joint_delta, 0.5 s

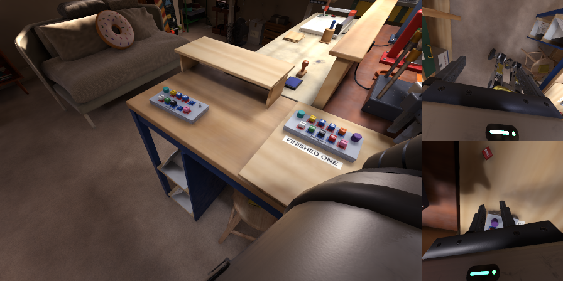R joints 106 131 -97 96 -100 96 102, 98 -641 85, 0 0 -100, -67 74 0, 30. L joints 153 77 -116 118 -60 115 -118, 290 341 314, 0 0 -100, 30 -96 0, 110. Torso joints 415. Base. Head -34 49. Camera 105 -44 435, 55 -37 -75, -56 -83 0

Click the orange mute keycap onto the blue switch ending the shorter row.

R495518525365482492703500 L501498501498501501500500 T499 B500500500
